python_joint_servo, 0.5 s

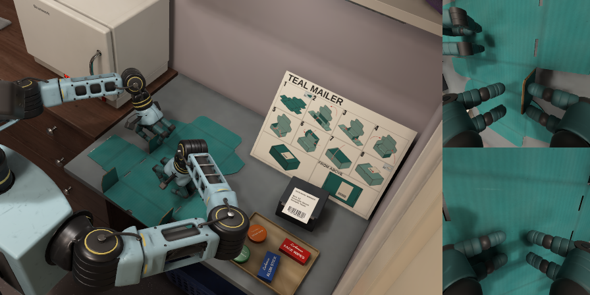R joints 76 38 -93 91 -90 63 142, 493 -81 1, 1 33 -94, 2 94 33, 26, tips 19 -21 108, 19 22 109, -19 22 109, -19 -20 108. L joints 70 18 -72 59 -89 74 123, 581 29 45, -1 -46 -89, 2 89 -46, 28, tips 19 22 110, 19 -22 109, -19 -22 109, -19 22 109. Torso joints 697. Base. Camera -191 -603 1139, 59 32 -74, 55 -83 9
right.servo_j([1.322, 0.657, -1.625, 1.590, -1.564, 1.093, 2.477])
right.gripper.move(0.026)
right.move_thumb(0.019, -0.021, 0.108)
right.move_index(0.019, 0.022, 0.109)
right.move_middle(-0.019, 0.022, 0.109)
right.move_ring(-0.019, -0.020, 0.108)
left.servo_j([1.228, 0.320, -1.260, 1.028, -1.547, 1.289, 2.141])
left.gripper.move(0.028)
left.move_thumb(0.019, 0.022, 0.110)
left.move_index(0.019, -0.022, 0.109)
left.move_middle(-0.019, -0.022, 0.109)
left.move_ring(-0.019, 0.022, 0.109)
torso.move(0.697)
base.move(0.000, 0.000, 0.000)

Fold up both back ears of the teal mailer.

right.servo_j([1.311, 0.654, -1.627, 1.580, -1.564, 1.079, 2.469])
right.gripper.move(0.031)
right.move_thumb(0.019, -0.025, 0.112)
right.move_ring(-0.019, -0.026, 0.112)
left.servo_j([1.211, 0.197, -1.251, 0.927, -1.538, 1.225, 2.141])
left.move_thumb(0.019, 0.021, 0.108)
